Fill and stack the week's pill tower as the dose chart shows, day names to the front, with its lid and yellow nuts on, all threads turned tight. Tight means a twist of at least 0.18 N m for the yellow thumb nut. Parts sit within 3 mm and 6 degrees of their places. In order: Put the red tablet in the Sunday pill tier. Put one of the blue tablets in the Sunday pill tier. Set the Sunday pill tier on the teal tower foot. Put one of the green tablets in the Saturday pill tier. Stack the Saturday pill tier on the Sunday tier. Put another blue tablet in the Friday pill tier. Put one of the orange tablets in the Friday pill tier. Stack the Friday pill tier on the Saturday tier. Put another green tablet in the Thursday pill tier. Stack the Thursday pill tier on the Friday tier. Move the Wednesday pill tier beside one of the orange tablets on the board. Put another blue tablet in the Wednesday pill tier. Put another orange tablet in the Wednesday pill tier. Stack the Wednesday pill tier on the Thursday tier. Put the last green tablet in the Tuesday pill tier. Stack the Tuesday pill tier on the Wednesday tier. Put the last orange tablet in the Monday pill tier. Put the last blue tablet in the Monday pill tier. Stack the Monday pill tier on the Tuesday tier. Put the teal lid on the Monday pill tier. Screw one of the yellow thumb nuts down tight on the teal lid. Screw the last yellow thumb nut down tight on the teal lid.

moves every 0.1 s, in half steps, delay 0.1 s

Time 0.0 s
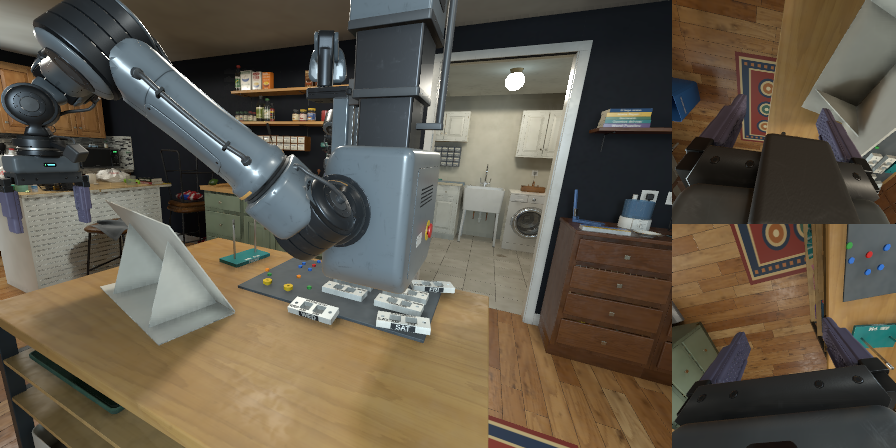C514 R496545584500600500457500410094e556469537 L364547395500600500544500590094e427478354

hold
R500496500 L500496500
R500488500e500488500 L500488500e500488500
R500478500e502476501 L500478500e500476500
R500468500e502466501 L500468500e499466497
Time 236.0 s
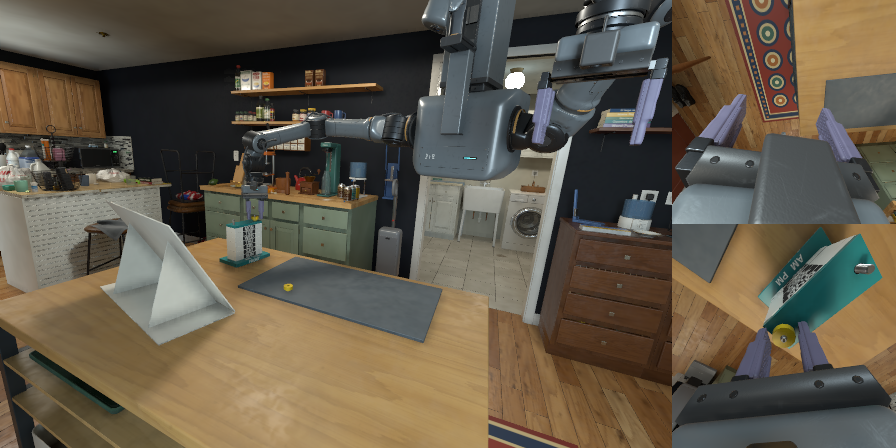C514 R420574550500600500409500458037e476480590 L583499361500600500427500568094e640429409

hold
R500500500500506500482
R500500500500514500500
R500500500500526500500
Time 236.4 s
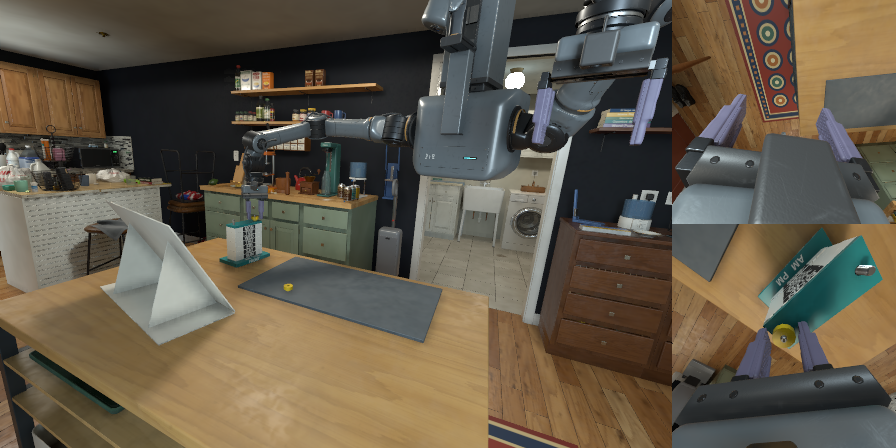C514 R420574550500600500408500460037e476480590 L583499361500600500427500568094e640429409

R500500500500542500500
R500500500500560500500
R500500500500576500500
R500500500500590500500e501498498 Le499500502
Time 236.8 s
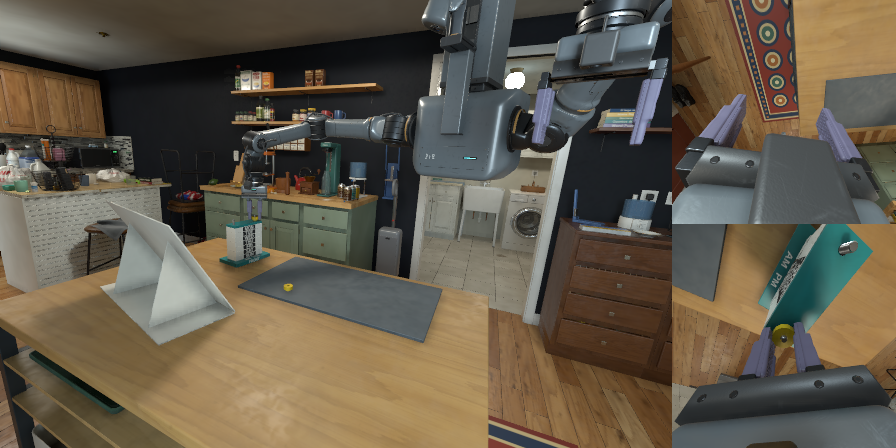C514 R420574550500600500400500497027e476481591 L583499361500600500427500568094e640429409

R500500500500602500490
R500500500500606500500
R500500500500606500500
R500500500500608500500
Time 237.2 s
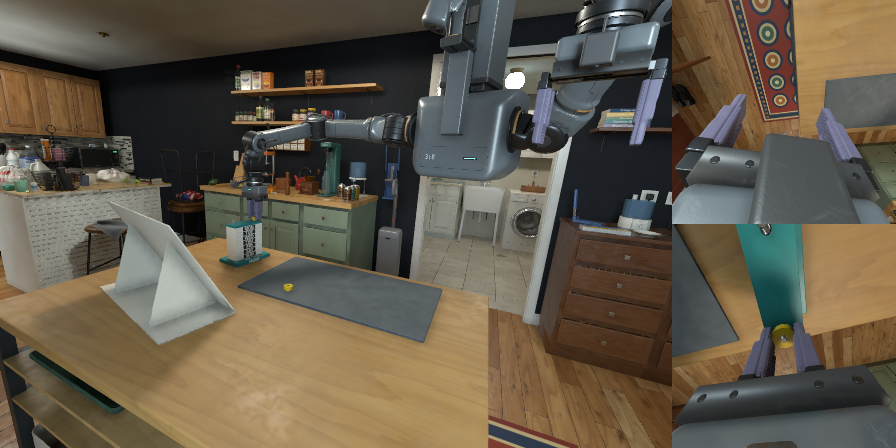C514 R420574550500600500426500567027e476482591 L583499361500600500427500568094e640429409

R500500500500608500500
R500500500500608500500
R500500500500604500500
R500500500500590500500e500498500
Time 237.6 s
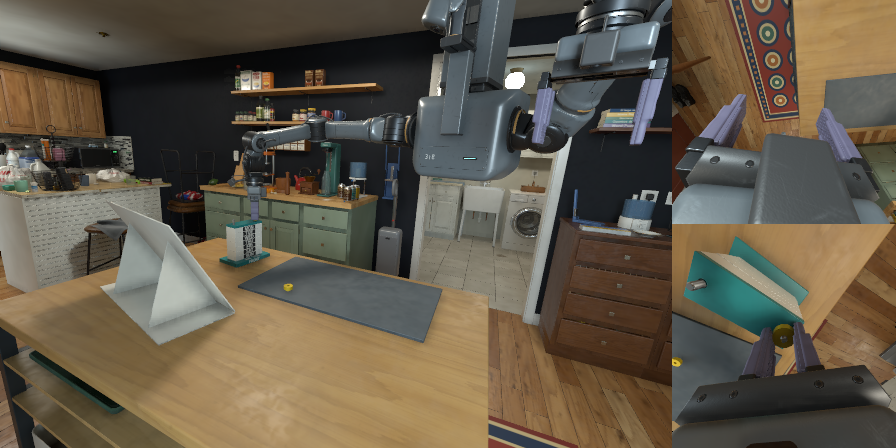C514 R420574550500600500499500600027e476484591 L583499361500600500427500568094e640429409

R500500500500576500500 Le499506497
R500500500500568500500
R500500500500564500500
R500500500500564500500e499496502
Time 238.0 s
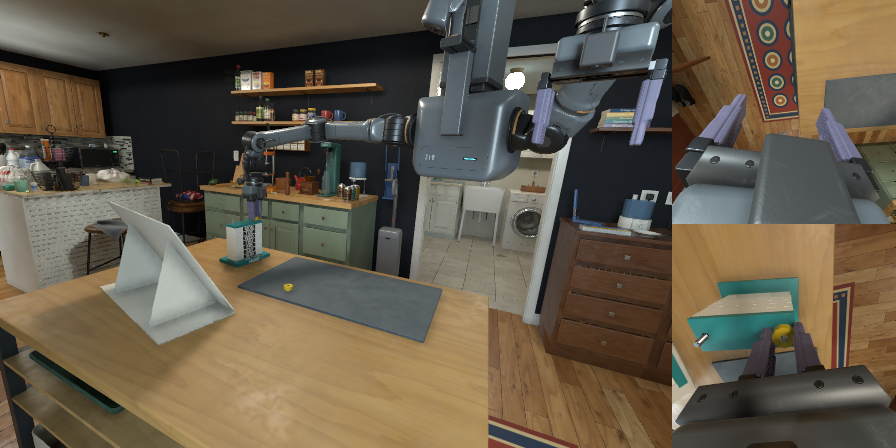C514 R420574550500600500553500585027e476484591 L583499361500600500427500568094e640430409

R500500500500564500500
R500500500500564500500
R500500500500564500500
R500500500500564500500
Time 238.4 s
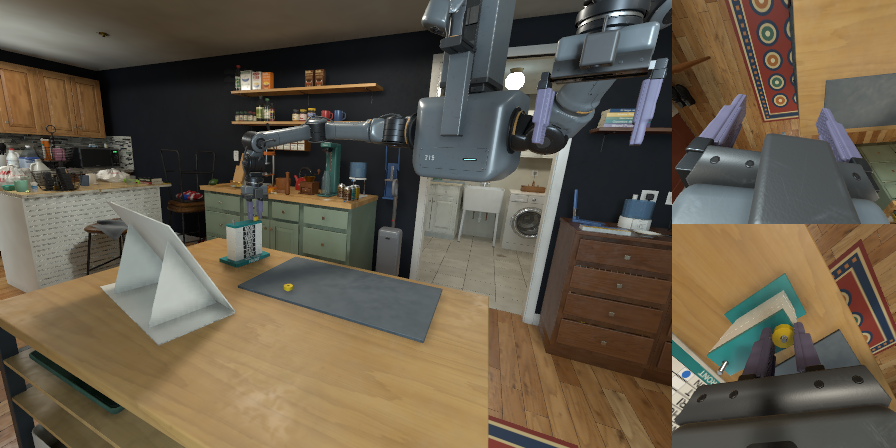C514 R420574550500600500587500550027e476484591 L583499361500600500427500568094e640430409

R500500500502564501500
R500500500502564501500
R500500500500564500500
R500500500500564500500
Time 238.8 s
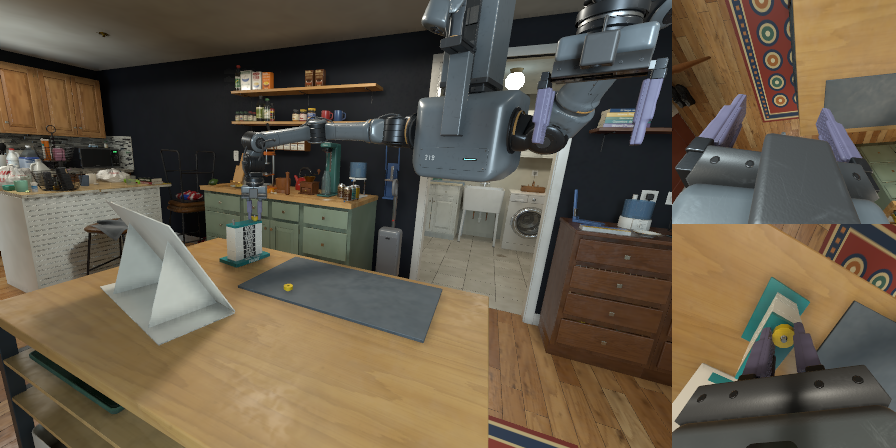C514 R420574550500600500600500504027e476485591 L583499361500600500427500568094e640430409

R500500500500560500500
R500500500500546500500
R500500500499532502500
R500500500499524502500
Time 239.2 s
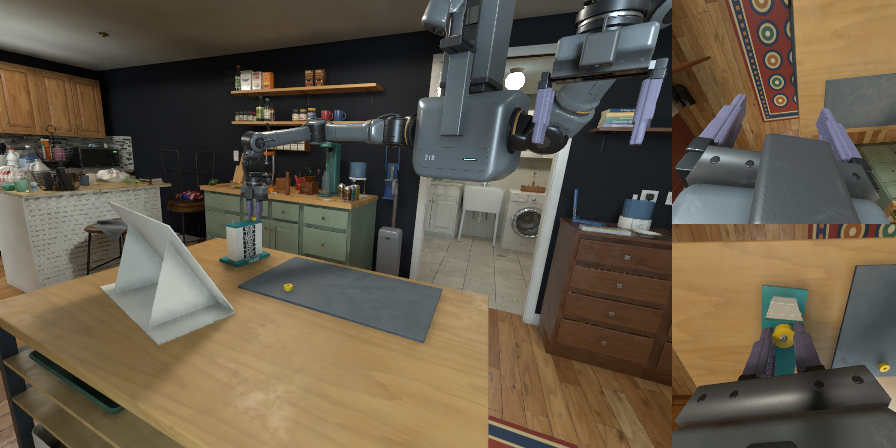C514 R420574550500600500594500467027e476486591 L583499361500600500427500568094e640430409

R500500500500524500500e500494500
R500500500500524500500
R500500500500526500500
R500500500500540500500
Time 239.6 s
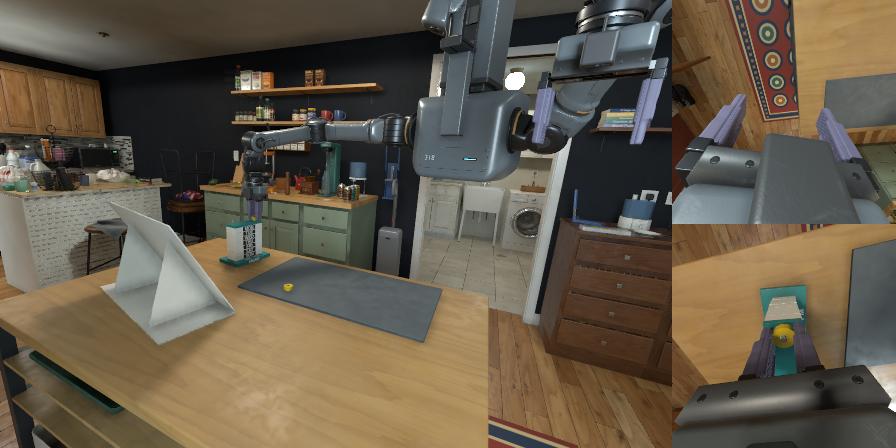C514 R420574550500600500587500451027e476485591 L583499361500600500427500568094e640430409

R500500500500554500500
R500500500502546501500
R500500500502532501500
R500500500500524500500
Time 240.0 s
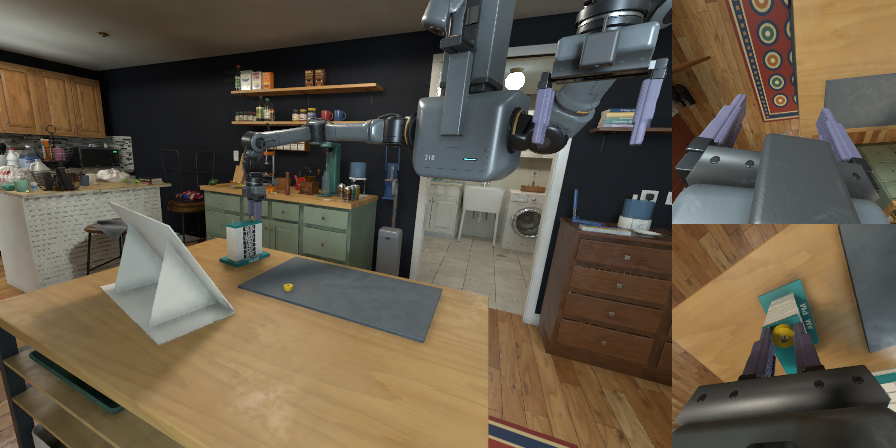C514 R420574550500600500568500427027e476486591 L583499361500600500427500568094e640430409

R500500500500522500500
R500500500500524500500
R500500500500524500500
R500500500500524500500
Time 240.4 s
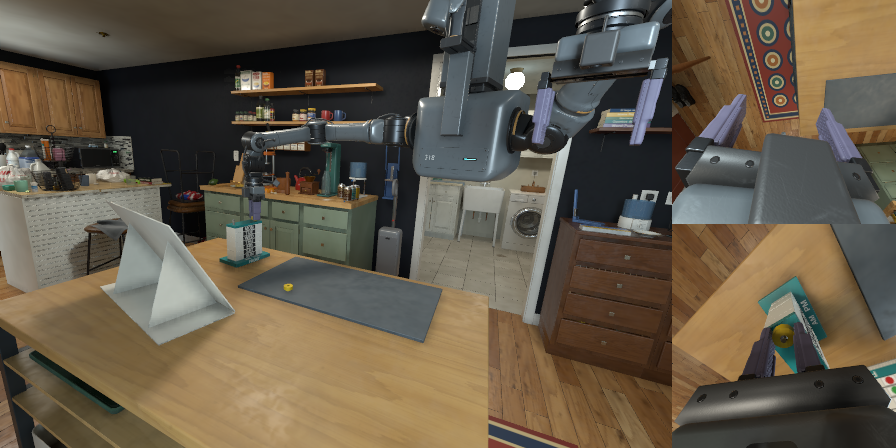C514 R420574550500600500555500417027e476486591 L583499361500600500427500568094e640430409

R500500500500524500500
R500500500500524500500
R500500500500524500500
R500500500500524500500
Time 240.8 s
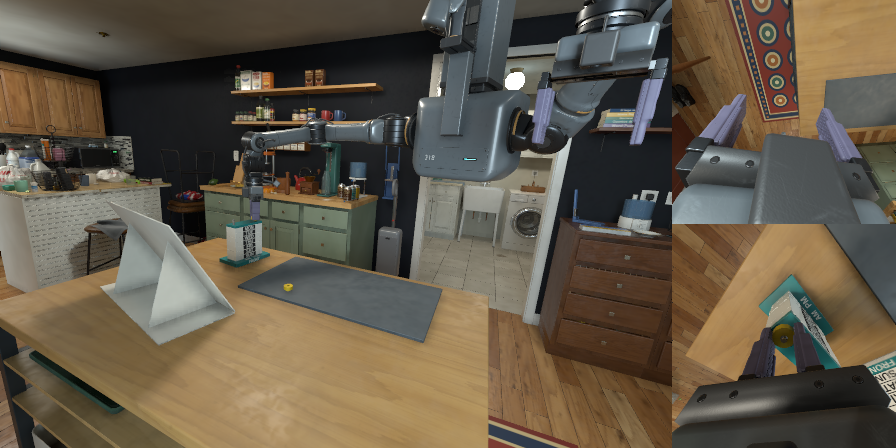C514 R420574550500600500541500409027e476486591 L583499361500600500427500568094e640430409

R500500500500522500500
R500500500500514500500
hold
hold
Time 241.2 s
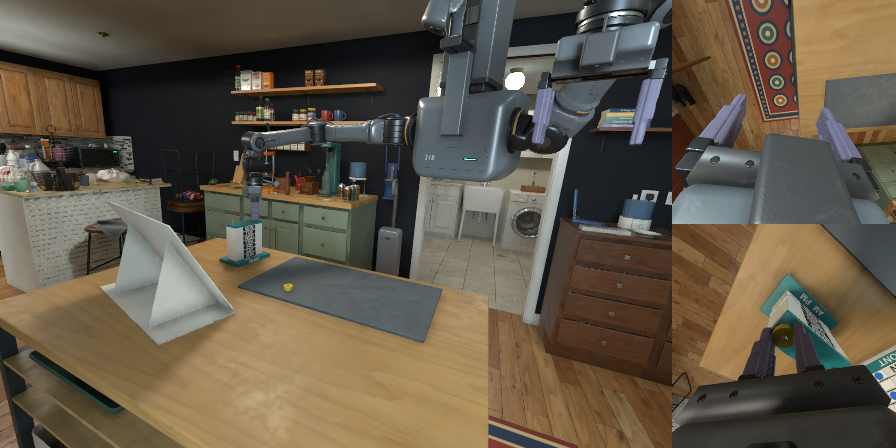C514 R420574550500600500531500405027e476487591 L583499361500600500427500568094e640430409

R500500500500504500517
hold
hold
hold
hold
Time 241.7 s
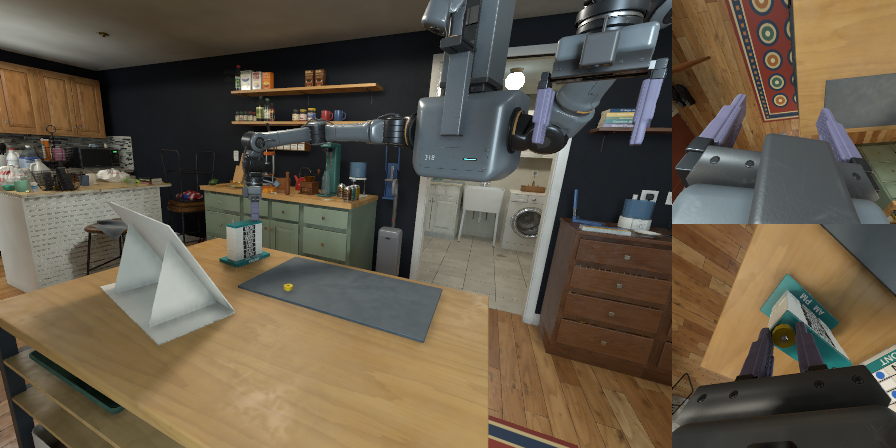C514 R420574550500600500530500405044e476487591 L583499361500600500427500568094e640430409

hold
hold
hold
R501488498500498500500
R504472497500492500500
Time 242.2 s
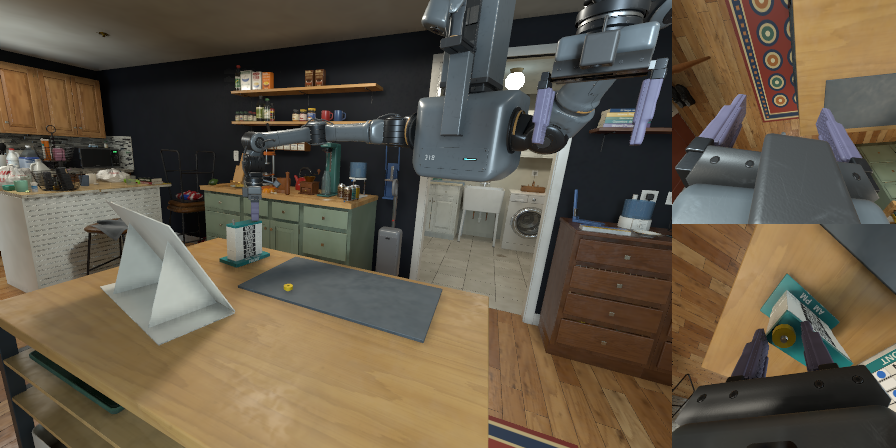C514 R420573550500600500530500405044e477486592 L583499361500600500427500568094e640430409

R508458488500480500500e501480503 Le500498500
R514456476502468501500e502474496
R522470460500454500500e498480490
R531494450501444498500e494492486
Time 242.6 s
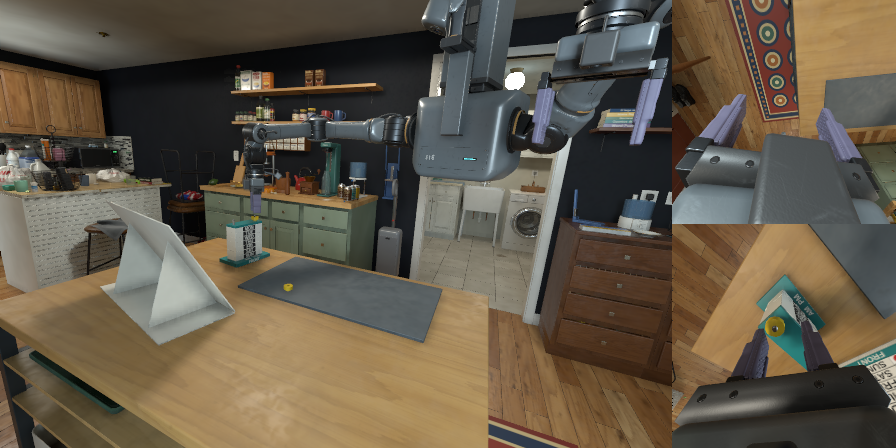C514 R423565545500600500552500415044e476482591 L583499361500600500427500568094e640430409

R532510444501440498500e491498478
R532520444500440500500e493500474
R531524446500440500500e492500476
R532526449500440500500e492500476
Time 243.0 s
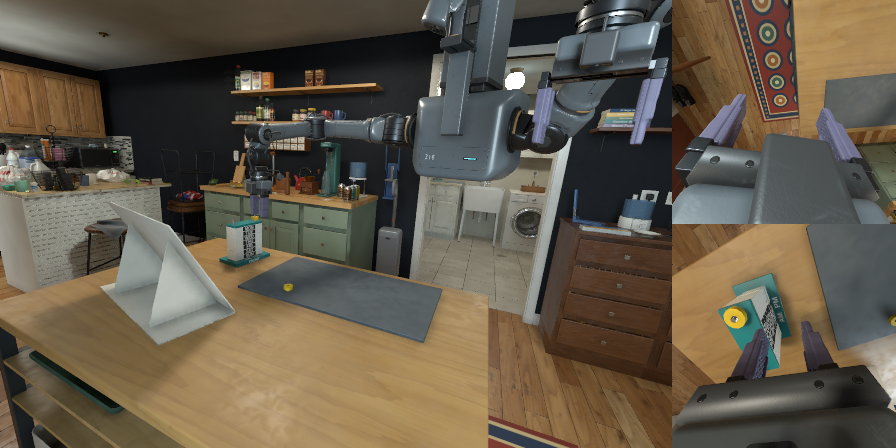C514 R430569533500600500585500447044e475482586 L583499361500600500427500568094e640430409

R532526449500438500500
R529526450500440500500
R530528448500440500500
R529528450500440500500
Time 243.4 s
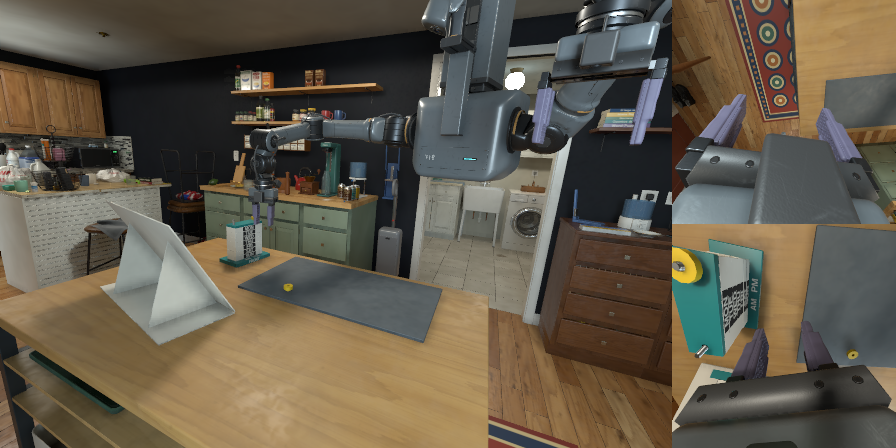C514 R436575521500600501600500491044e472483580 L583499361500600500427500568094e640430409

R529528450500440500500
R529528450501440498500
R530528448500440500500e491502458
R529530450500440500500e495502455
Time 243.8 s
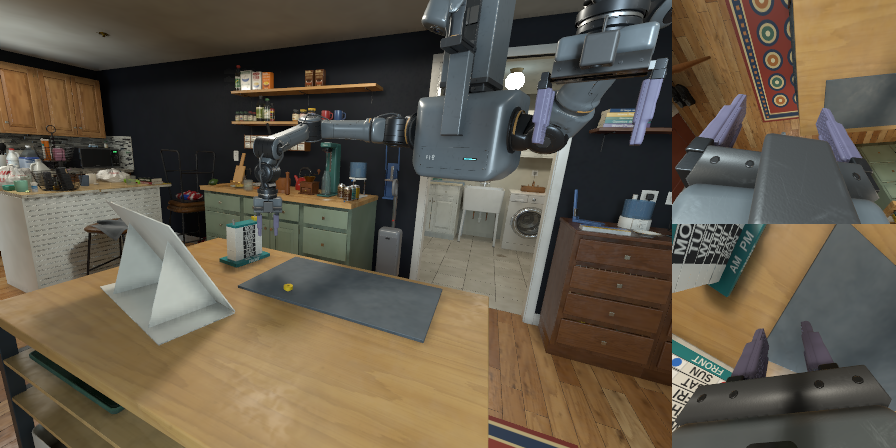C514 R443581510500600501593500537044e471484571 L583499361500600500427500568094e640430409

R529528450500440500500e493504454
R530528448498440499500e493504454
R529528450500438500500
R529528450500440500500
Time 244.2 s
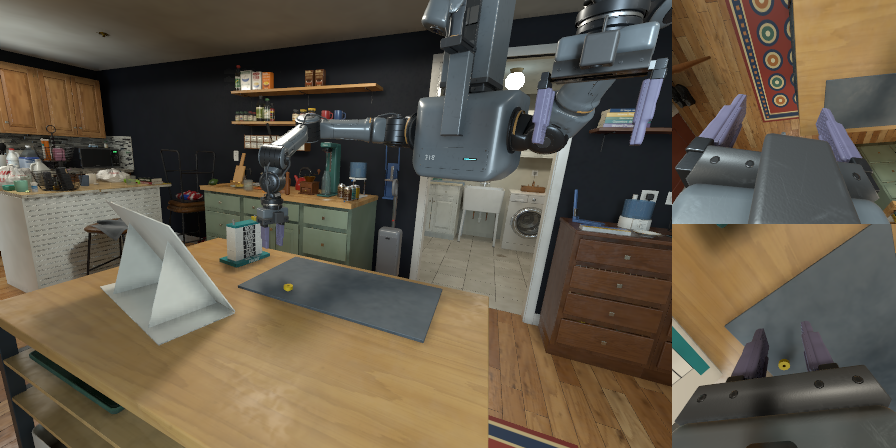C514 R449588498500600501566500576044e470485560 L583499361500600500427500568094e640430409

R530528448500440500500
R531528450500440500500
R529528450500440500500
R529528450500440500500
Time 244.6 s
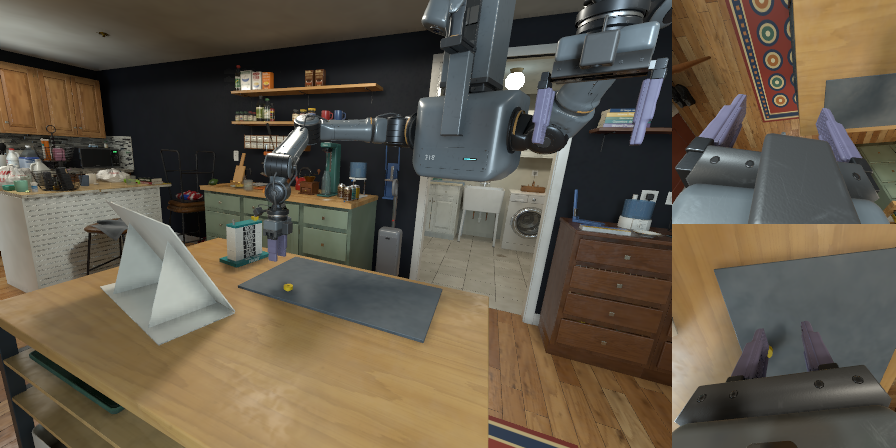C514 R456594487500600501525499597044e470487548 L583499361500600500427500568094e640430409

R530528448498442499500e508504442
R531530450500446500500
R528530451500456500500
R527532453500470500500
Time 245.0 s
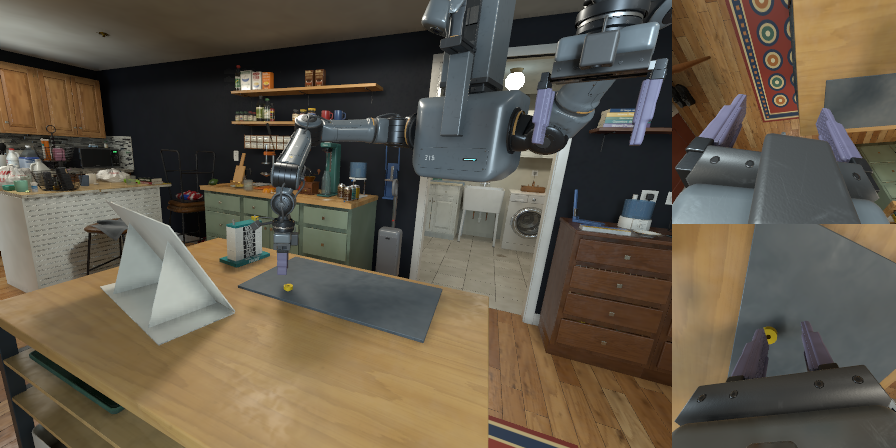C514 R462601475500600500484500599044e473489535 L583499361500600500427500568094e640430409

R519530469500486500500
R510524485
R502514496500500500500
hold
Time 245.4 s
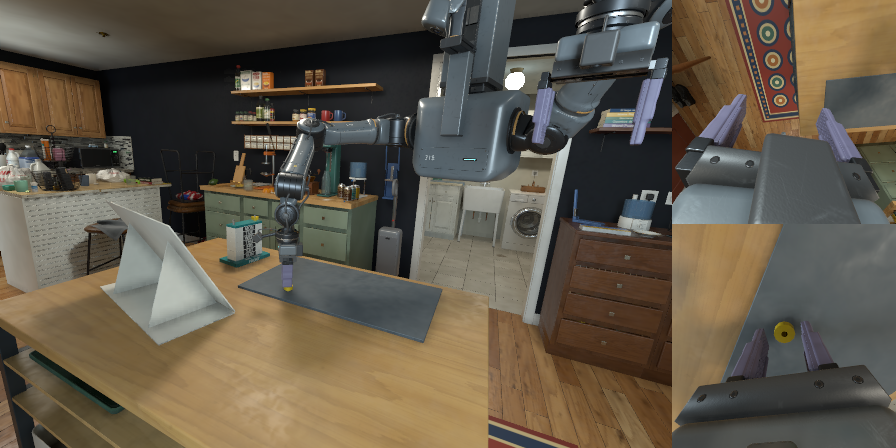C514 R465606471500600501478499597044e475493530 L583499361500600500427500568094e640430409

hold
R500500500
R500502500
R502508501500498500500
R505516503
R504520500
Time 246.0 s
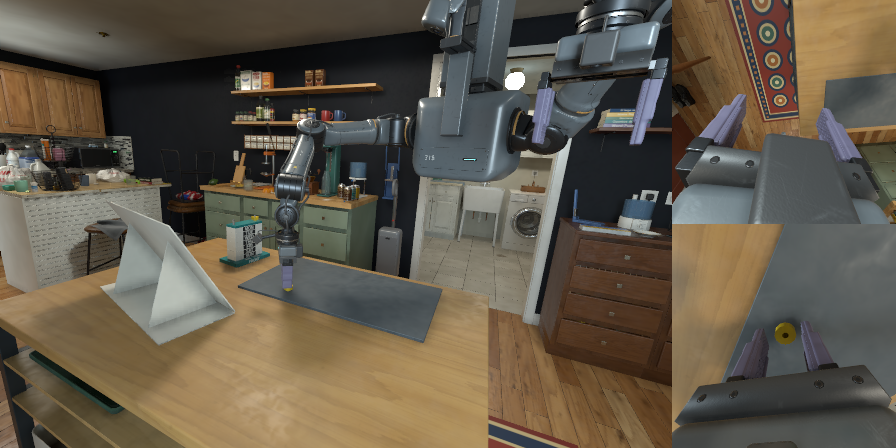C514 R465607471500600501477499597044e475494529 L583499361500600500427500568094e640430409

R502520501
hold
R500504500
hold
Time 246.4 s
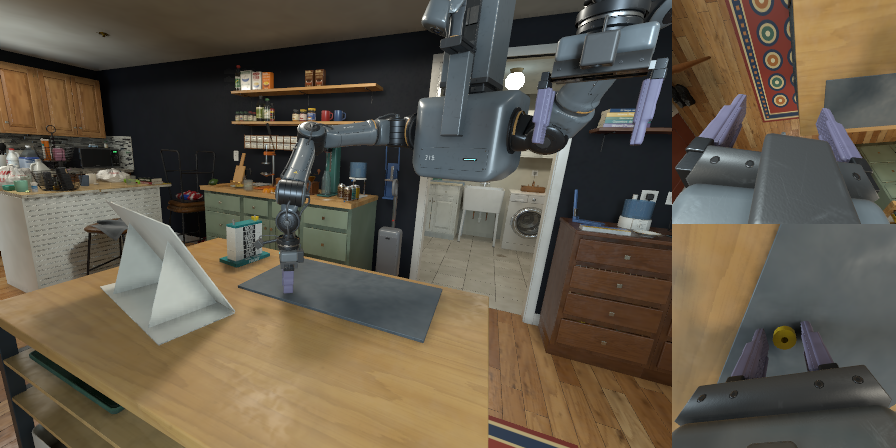C514 R466610471500600501477499597044e476495529 L583499361500600500427500568094e640430409

hold
R500500500498500499472
hold
R500500500500500500500
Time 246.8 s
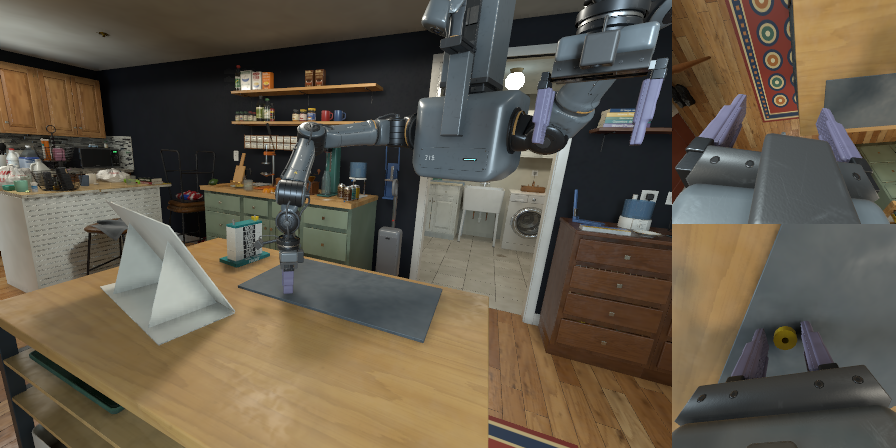C514 R466610471500600500477500597044e476495529 L583499361500600500427500568094e640430409

hold
hold
hold
hold
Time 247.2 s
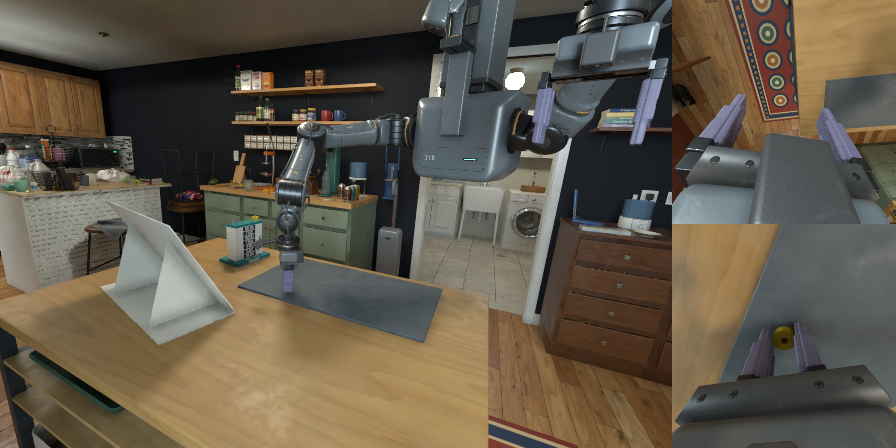C514 R466610471500600500477500597028e476496529 L583499361500600500427500568094e640430409

hold
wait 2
R500486500
R496470503
R481454515500496500500
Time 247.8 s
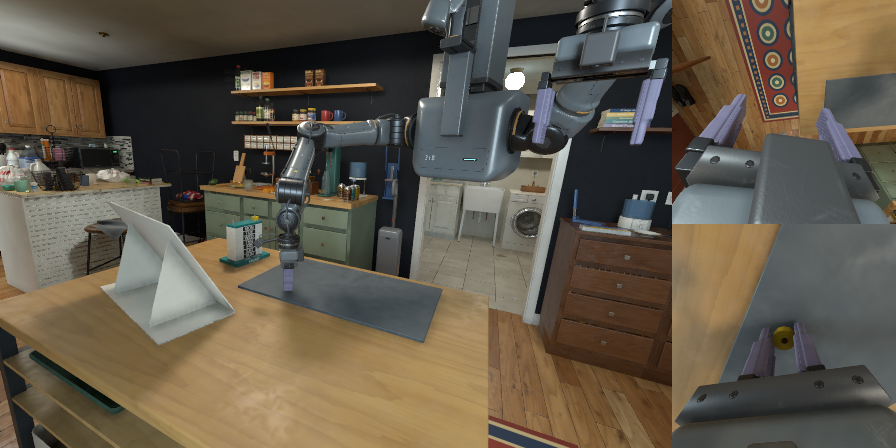C514 R465607471500600500477500597028e475494530 L583499361500600500427500568094e640430409

R466446533500490500500
R451446545500478500500
R442450554501464498500
R439452557501452498500
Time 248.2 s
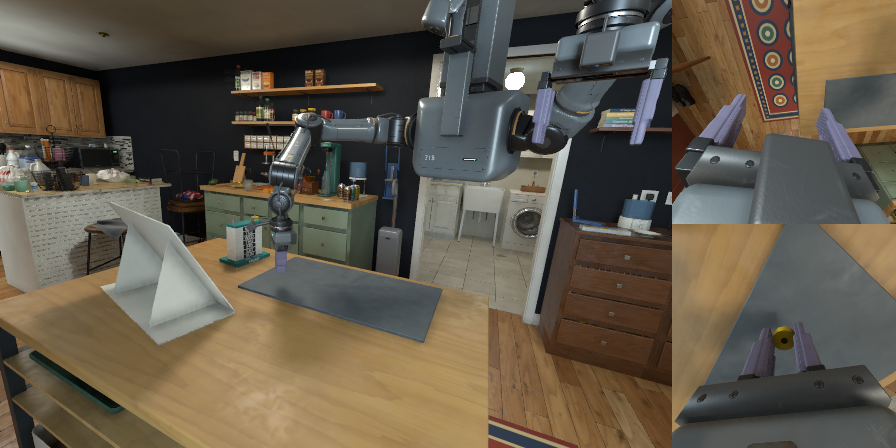C514 R456596480500600500461500592028e472485540 L583499361500600500427500568094e640430409

R439454557500444500500e490470553
R439456557500438500500e491482556
R438456559502438501500e495484547
R437456556502438501500e497488543
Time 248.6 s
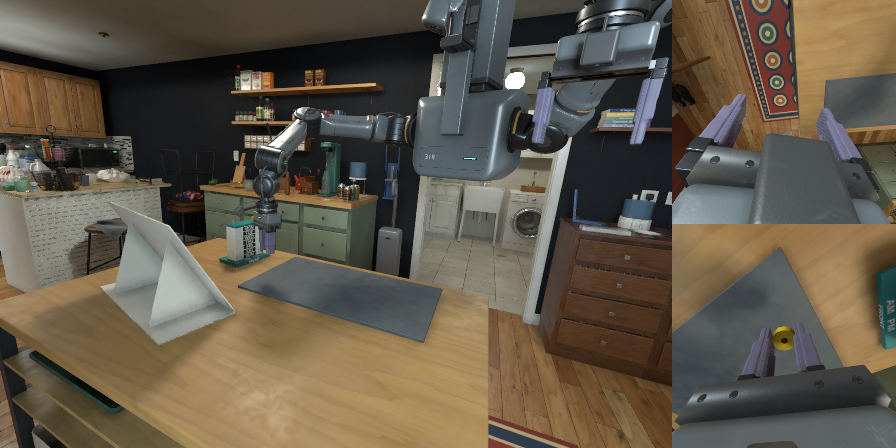C514 R442585494500600500424500566028e470480552 L583499361500600500427500568094e640430409

R438456554500438500500e499486539
R438456559500438500500e500488536
R436452558500438500500e501482530
R441456558502438501500e502480523
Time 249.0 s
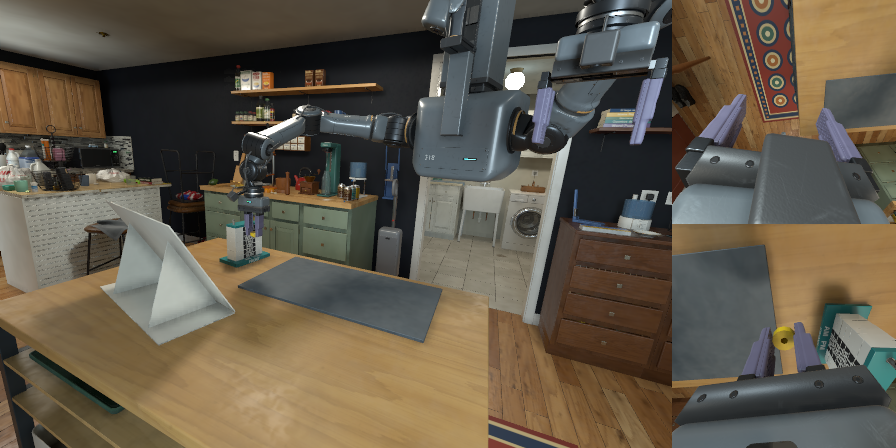C514 R428575506500600500403500524028e470477560 L583499361500600500427500568094e640430409

R440454555500438500500e502480514
R439456557500438500500e502486510
R437456556502440501500e502488501
R442458556502450501500
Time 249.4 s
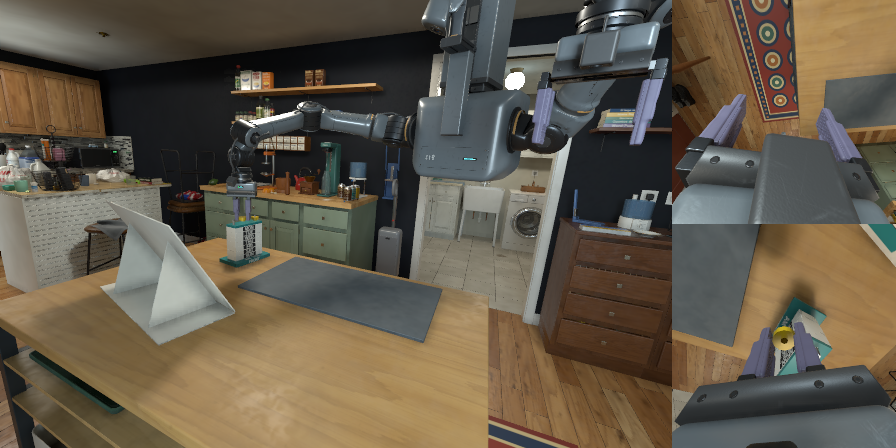C514 R415565519500600500403500478028e470473563 L583499361500600500427500568094e640430409

R447464550500464500500
R460478536500480500500
R477494520502490501500
R492502507
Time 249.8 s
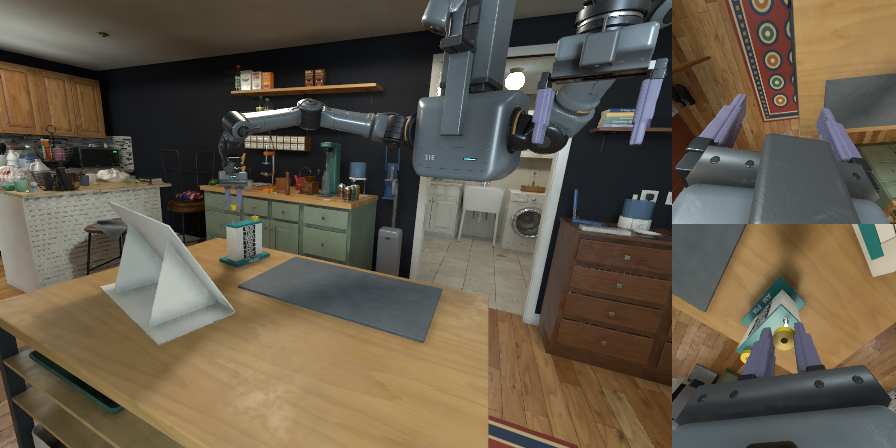C514 R406560528500600500408500460028e471472560 L583499361500600500427500568094e640430409

hold
hold
R500506500
R500516500
R500528500
